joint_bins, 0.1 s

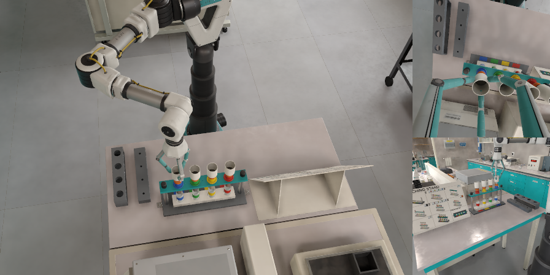R joints 95 63 -93 104 90 -90 -14, 569 -383 261, 3 -2 -100, 57 82 0, 35, tips 0 -24 199, 19 12 200, -22 12 199. Torso joints 491. Base. Camera 1296 -630 1624, -50 25 -83, 44 90 1

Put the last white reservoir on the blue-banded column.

127 128 128 128 127 129 128 28 128 128 128 128 128 128 128 128 129 128 128 128 128
